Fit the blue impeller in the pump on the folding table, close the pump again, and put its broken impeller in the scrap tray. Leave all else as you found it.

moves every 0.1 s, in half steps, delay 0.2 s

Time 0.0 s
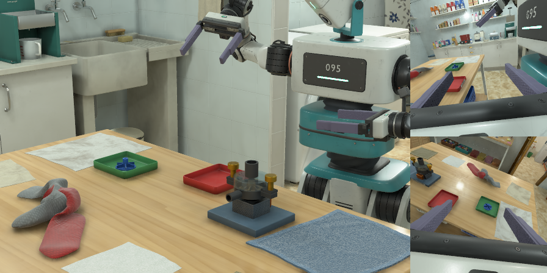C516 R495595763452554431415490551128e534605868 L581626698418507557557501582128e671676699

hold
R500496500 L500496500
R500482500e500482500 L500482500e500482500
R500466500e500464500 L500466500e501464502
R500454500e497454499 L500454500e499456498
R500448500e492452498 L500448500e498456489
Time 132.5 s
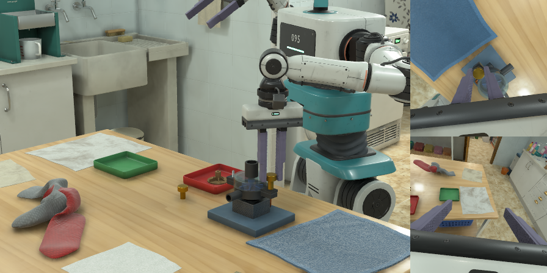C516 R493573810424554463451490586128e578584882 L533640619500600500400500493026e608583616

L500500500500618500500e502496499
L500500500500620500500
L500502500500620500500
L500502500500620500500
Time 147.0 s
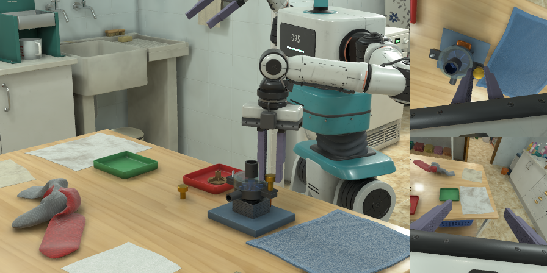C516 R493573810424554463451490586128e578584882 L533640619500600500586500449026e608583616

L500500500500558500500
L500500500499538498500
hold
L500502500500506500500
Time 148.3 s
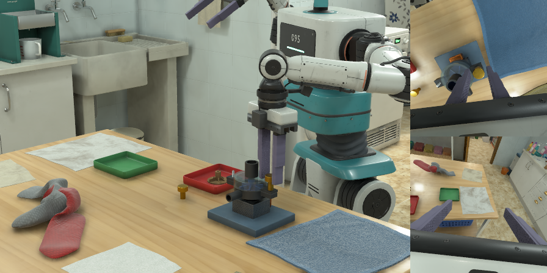C516 R493573810424554463451490586128e578584882 L533641619500600500549500413039e608583616

L500458500500498500500
L498450501500496500500
L493454504502490499500
L477464520500470500500
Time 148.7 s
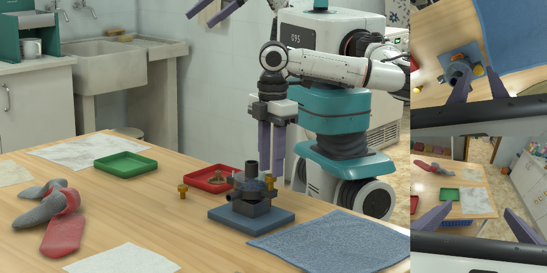C516 R493573810424554463451490586128e578584882 L533635619500600500550500413039e608582616

L457478540500448500503
L437492558500432500500
L424502566500420500504
L422512570500414500500
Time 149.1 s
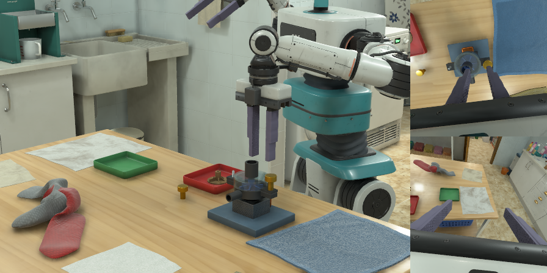C516 R493573810424554463451490586128e578584882 L527628625500600500572500431039e601580616

L422520570500414500500e415498524
L423524569500414500500e422500527
L423526569499414503500e421506533
L425532568499414503500e424510538
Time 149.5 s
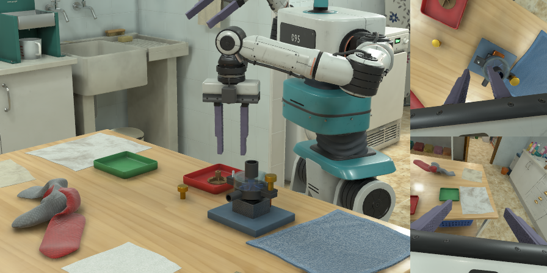C516 R493573810424554463451490586128e578584882 L510631640501600500599499487043e583580620

L426536565501414502503e426510544
L427542564501414502500
L431550562498416501500
L443554552498424501500
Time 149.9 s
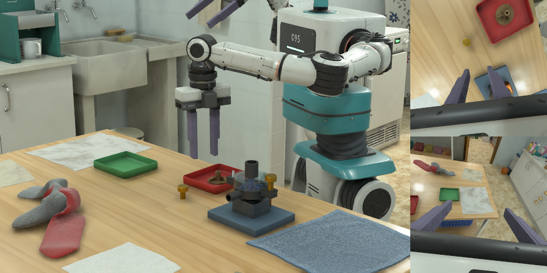C516 R493573810424554463451490586128e578584882 L492639657501600500583499556043e561583632

L457554540499434503500
L474546522499450503500
L488534510499468503500
L497518502501484502500
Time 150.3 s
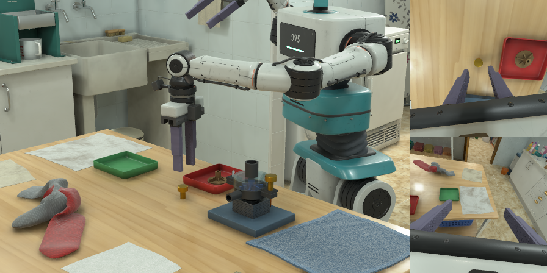C516 R493573810424554463451490586128e578584882 L482651666501600500546500589046e552587640

hold
hold
hold
L500518500500500500493
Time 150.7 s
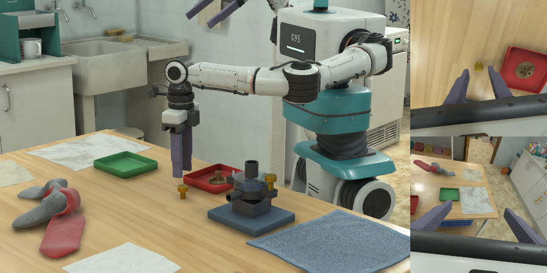C516 R493573810424554463451490586128e578584882 L482653666500600500540500592046e552589640

L500538500
L500546500
L500542500
L500536500
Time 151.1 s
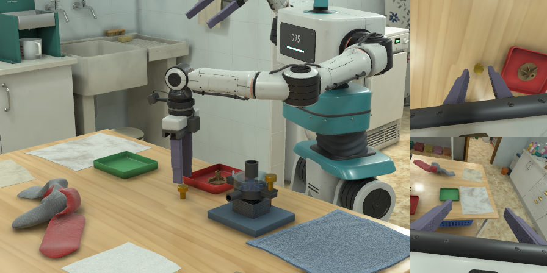C516 R493573810424554463451490586128e578584882 L482658666500600500540499592046e552591641

L500526500
L500514500
hold
hold
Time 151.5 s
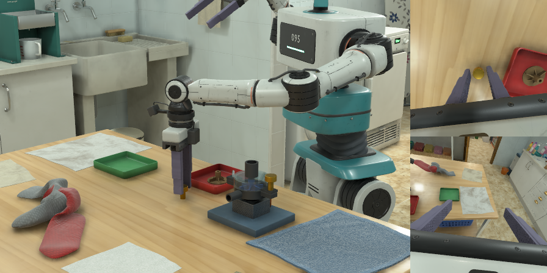C516 R493573810424554463451490586128e578584882 L482665666500600500540500592039e552594641

L500500500500500500481
hold
hold
hold
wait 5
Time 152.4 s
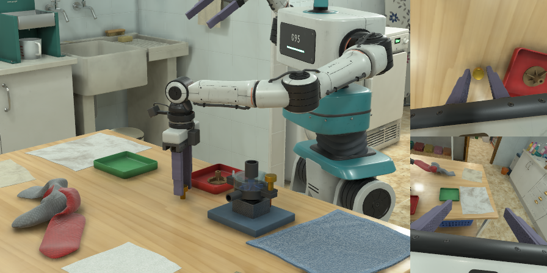C516 R493573810424554463451490586128e578584882 L482665666500600500540500592033e552594641

hold
L500500500500500500492
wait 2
L499480498500488500500
L501460497500474500500
L503446498498450501500
L507440496500428500500
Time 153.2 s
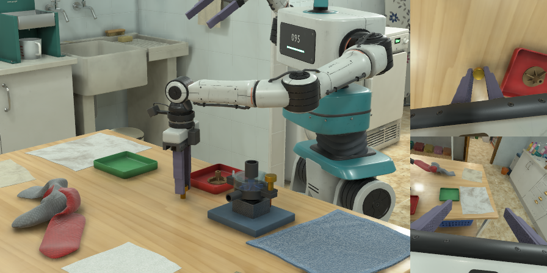C516 R493573810424554463451490586128e578584882 L482664666500600500536500593026e552594641

L512438490500418500500
L517438486500416500500
L524442482500416500500
L530446476499414498500
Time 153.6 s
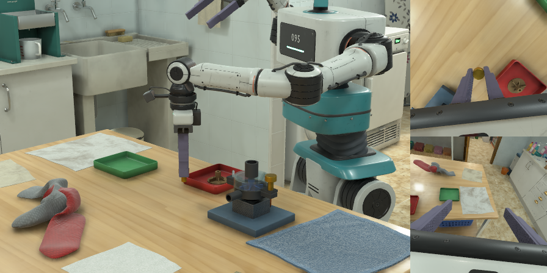C516 R493573810424554463451490586128e578584882 L483651665500600500489500599026e554589639

L535454473501414497500
L538458470500414500500
L545464466500414500500
L548470464500414500500
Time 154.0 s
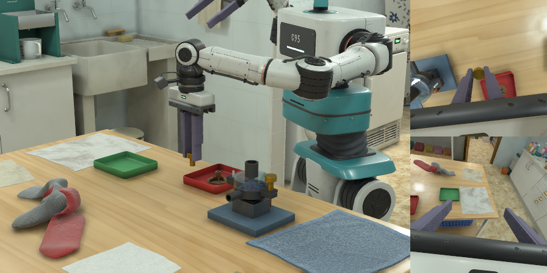C516 R493573810424554463451490586128e578584882 L489640660500600500432500573026e559585634

L549480461502414499500
L549486461501416497500
L550492460501416497500
L550496460499416498500
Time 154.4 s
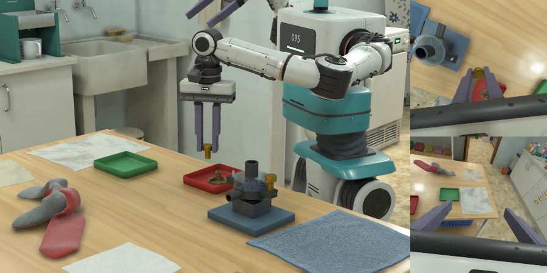C516 R493573810424554463451490586128e578584882 L499633652499600500401499517026e569583627

L545504463500424500500
L538510470500434500500
L526514481499452498500
L513514491499472498500
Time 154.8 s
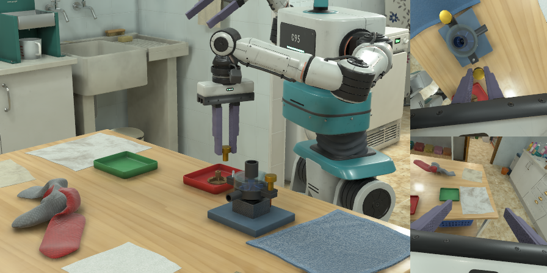C516 R493573810424554463451490586128e578584882 L510632644500600500409500457026e579584622

L505510497500488500500
L501502497500496500500
hold
hold
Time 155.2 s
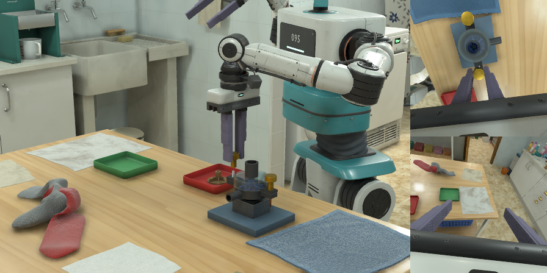C516 R493573810424554463451490586128e578584882 L513635641500600500423500436026e584585620

L498500501
L499504503
L501510502
L500512500
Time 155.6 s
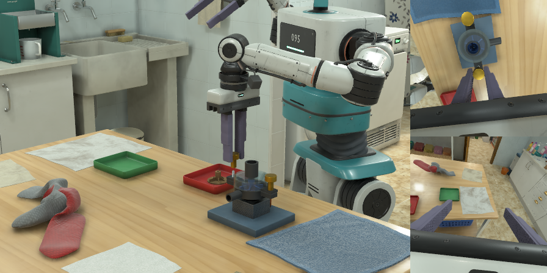C516 R493573810424554463451490586128e578584882 L513635641500600500423500436026e583585620

L500512500
L500512500
L500510500
L500510500
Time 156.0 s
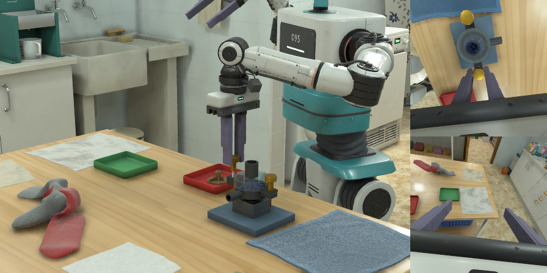C516 R493573810424554463451490586128e578584882 L513637641500600500423500436026e584586620

L500510500
L500510500
L500506500
L500504500
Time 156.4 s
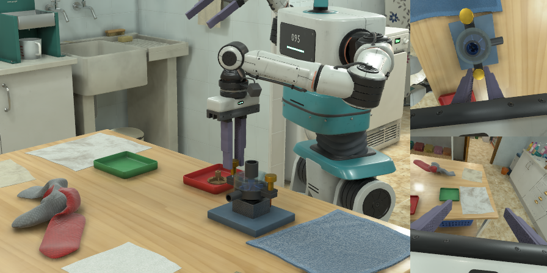C516 R493573810424554463451490586128e578584882 L513640641500600500423500436026e584587620

hold
hold
L500504500502536499500e502494499
L500504500502576499500
L500504500502602499500
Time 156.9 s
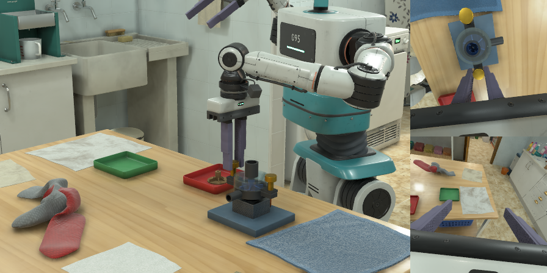C516 R493573810424554463451490586128e578584882 L513640641500600500421500439026e584586620

L500504500502614499500
L500504500502618499500
L501504502502620499500
L501504502500620500500
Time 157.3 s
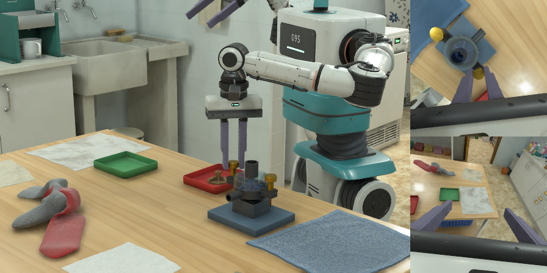C516 R493573810424554463451490586128e578584882 L513640641500600500401500511026e584586620

L501504502500620500500
L500504500501620497500e502492499
L500504500501622497500
L500504500500622500500
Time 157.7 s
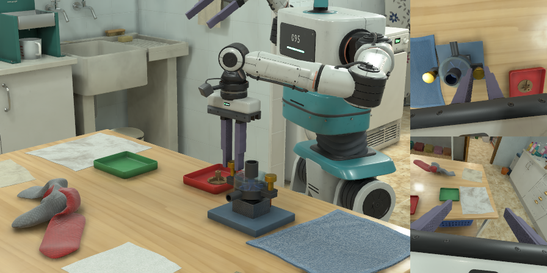C516 R493573810424554463451490586128e578584882 L513640641500600500437500577026e584586620

L502504499500620500500
L502504499500620500500
L502504499500620500500
L502504499500620500500
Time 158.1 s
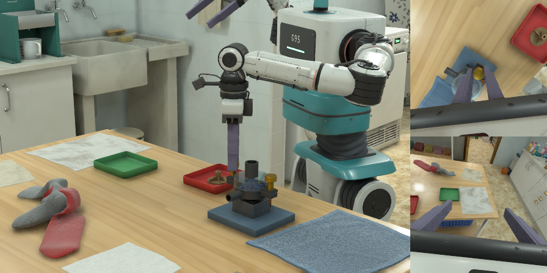C516 R493573810424554463451490586128e578584882 L513640641500600500532500595026e584585620

L502504499500620500500
L502504499499620498500
L502504499499620498500
L500504500502622499500
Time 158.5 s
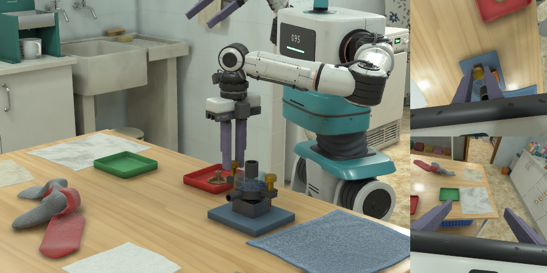C516 R493573810424554463451490586128e578584882 L513641641500600500589500545026e585586620

L500504500502622499500e502492499
L500504500500620500500
L500504500500618500500
L500504500500608500500
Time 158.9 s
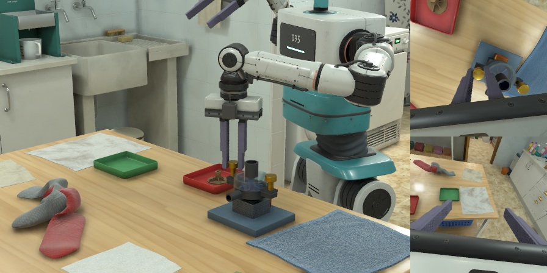C516 R493573810424554463451490586128e578584882 L513641641500600500591500458026e585585620

L500504500500590500500
L500504500500554500500
L500504500500520500500
hold
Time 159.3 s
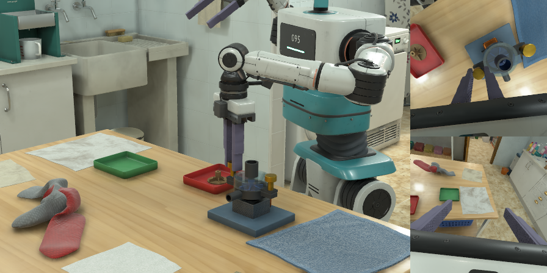C516 R493573810424554463451490586128e578584882 L513641641500600500535500406026e585585620

hold
L500500500
hold
hold
hold
L500500500500500500510
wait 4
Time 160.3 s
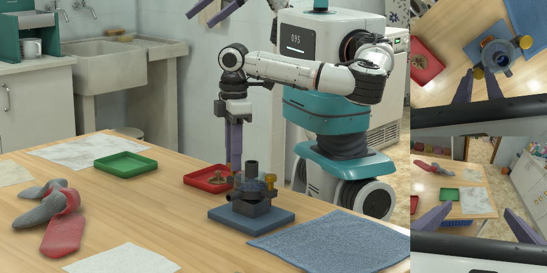C516 R493573810424554463451490586128e578584882 L513641641500600500526500404026e585585620

hold
L500502500500486500500
L500502500500452500500
L500504500500418500500
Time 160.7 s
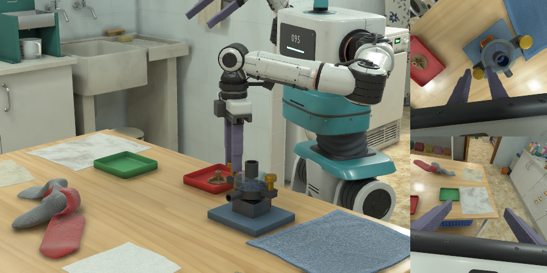C516 R493573810424554463451490586128e578584882 L513641641500600500526500404036e585585620

L500502500500396500500
L500500500500386500500
L500498500500382500500
L500498500500382500500
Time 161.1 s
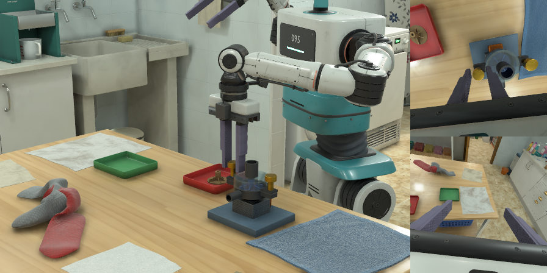C516 R493573810424554463451490586128e578584882 L513641641500600500580500439036e585586620

L500500500500382500500
L500500500500380500500e500496500
L500500500500380500500
L499500498500380500500
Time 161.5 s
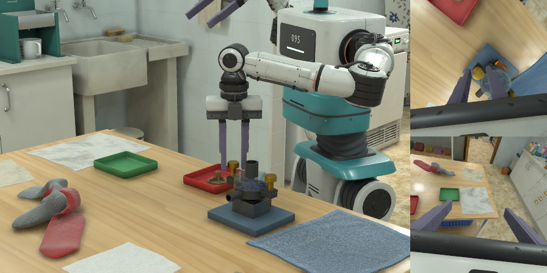C516 R493573810424554463451490586128e578584882 L513641641500600500599500512036e585586620

L500500500499382498500
L498498501499382498500
L498498501498382501500
L500500500498380501500e502498499
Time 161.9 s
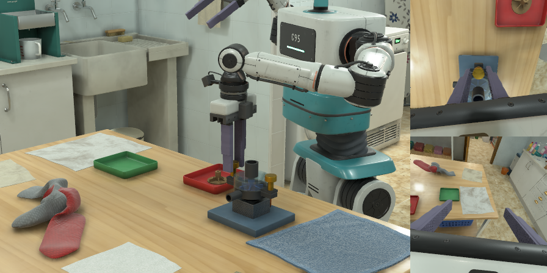C516 R493573810424554463451490586128e579584882 L513641641501600500552499585036e584586620

L502500499500380500500
L500498500500382500500
L500500500500382500500
L500500500500380500500
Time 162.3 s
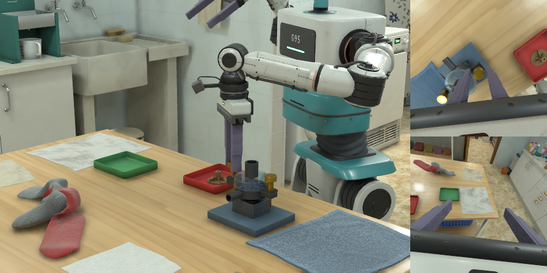C516 R493573810424554463451490586128e578584882 L513641641500600500466500594036e584586620

L500500500500380500500
L500500500497382499500e502492499
L500498500499382498500
L500498500500386500500
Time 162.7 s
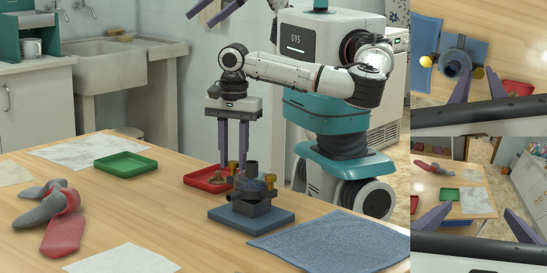C516 R493573810424554463451490586128e578584882 L513641641500600501405500532036e584587620

L500500500500396500500
L500500500500420500484
L500500500500458500500
hold
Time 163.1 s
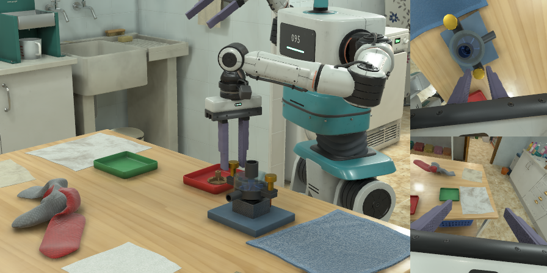C516 R493573810424554463451490586128e578584882 L513640641500600500413500451036e584586620

hold
hold
hold
L500500500500514500492
L500500500500548500500
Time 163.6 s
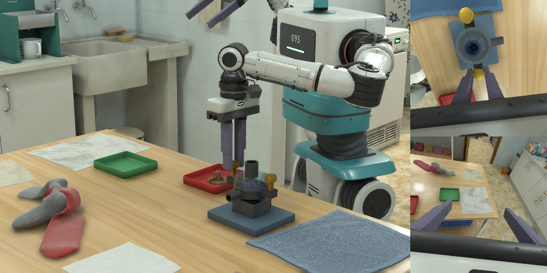C516 R493573810424554463451490586128e578584882 L513640641500600500423500436026e584586620

L500500500500582500500
L500500500500604500500
L500500500500614500500
L500500500500618500500
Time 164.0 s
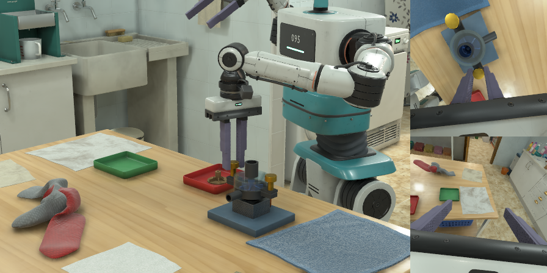C516 R493573810424554463451490586128e578584882 L513640641500600500403500474026e584586620

L500500500500620500500
L500500500500620500500
L500500500500620500500
L500500500500618500500e502492499
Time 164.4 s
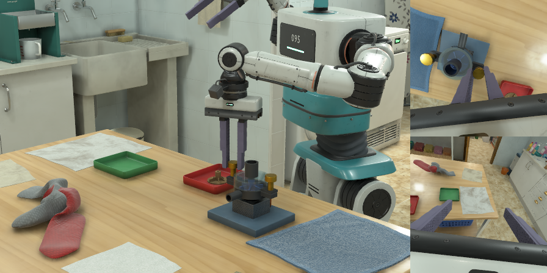C516 R493573810424554463451490586128e578584882 L513640641500600500413500549026e584586620

L500500500502618499500
L500500500502620499500
L500500500500620500500
L500500500500618500500
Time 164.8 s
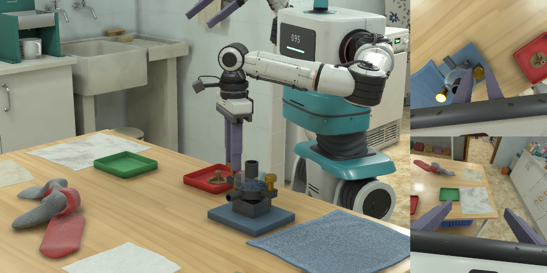C516 R493573810424554463451490586128e578584882 L513640641500600500484500599026e584586620

L500500500502618499500
L500500500502620499500
L500500500502620499500
L500500500502620499500
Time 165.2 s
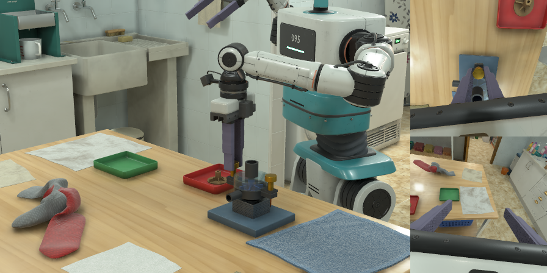C516 R493573810424554463451490586128e578584882 L513640641500600500567500575026e584586620

L500500500502618499500e502494499
L500500500502618499500
L500500500500620500500
L500500500500620500500
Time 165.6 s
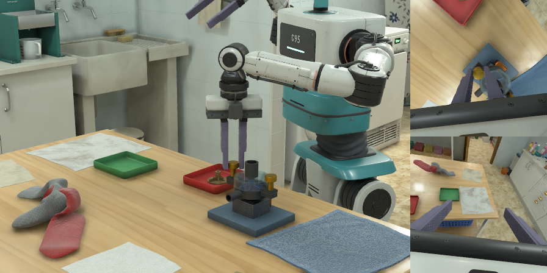C516 R493573810424554463451490586128e578584882 L513640641500600500599500484026e585585620

L500500500499614498500
L500500500500602500500
L500500500500580500500
L500500500500542500500
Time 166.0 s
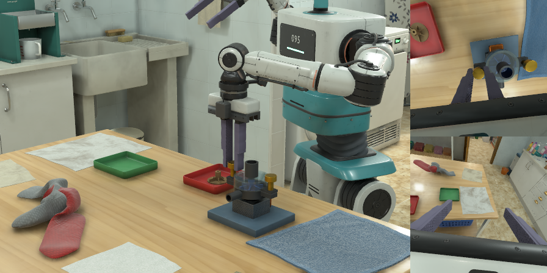C516 R493573810424554463451490586128e578584882 L513641641500600500552500414026e585586620

L500500500500512500500
hold
hold
L500500500500500500510
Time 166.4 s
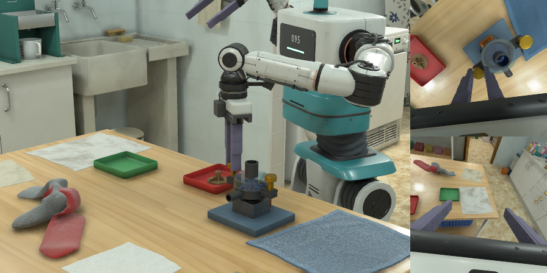C516 R493573810424554463451490586128e578584882 L513641641500600500527500404026e584586620

hold
hold
hold
L500500500500486500500
L500500500500452500500
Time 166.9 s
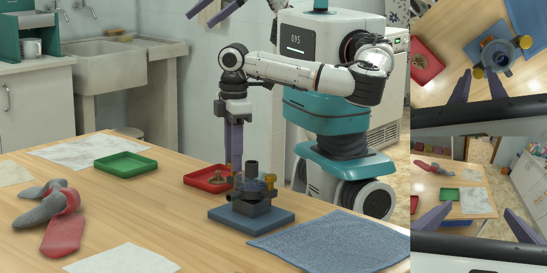C516 R493573810424554463451490586128e578584882 L513641641500600500526500404036e584586620

L500500500500420500500e500496500
L500500500500396500500
L500500500500384500500
L500500500499382498500
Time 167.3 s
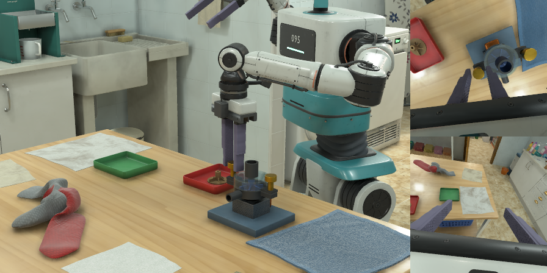C516 R493573810424554463451490586128e578584882 L513641641500600500556500417036e584585620

L500500500499382498500
L500500500500382500500
L500500500498380501500e502496499
L500500500498380501500
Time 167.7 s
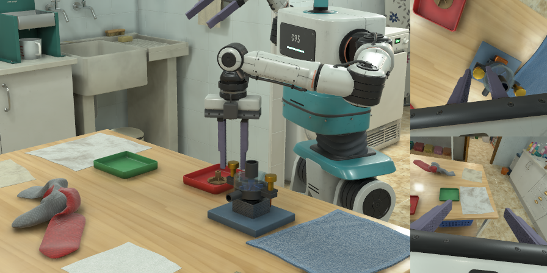C516 R493573810424554463451490586128e578584882 L513640641501600500600499490036e584586620

L500500500500382500500
L500500500500382500500
L500500500500380500500
L500500500498380501500
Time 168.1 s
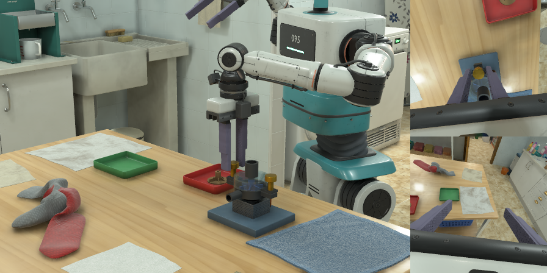C516 R493573810424554463451490586128e578584882 L513640641500600500570500572036e584586620

L500500500498382501500
L500500500500382500500e500498500
L502500499500380500500
L500500500500380500500
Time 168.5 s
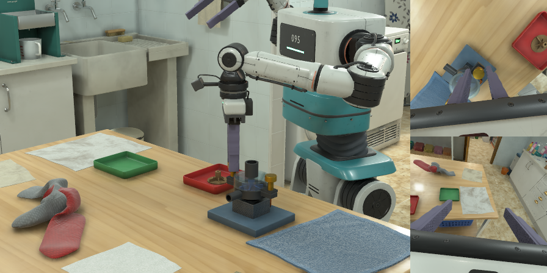C516 R493573810424554463451490586128e578584882 L513640641500600500488500599036e584586620

L500500500500382500500
L500500500500382500500
L500500500500380500500e502496499
L500498500499380498500
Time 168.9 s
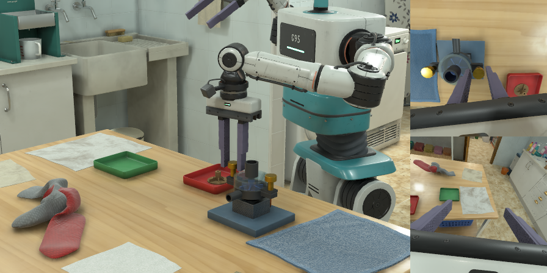C516 R493573810424554463451490586128e578584882 L513640641500600500410500543036e584587620

L500498500499386498500
L500500500498398501500
L500500500498422501484
L500500500500458500500
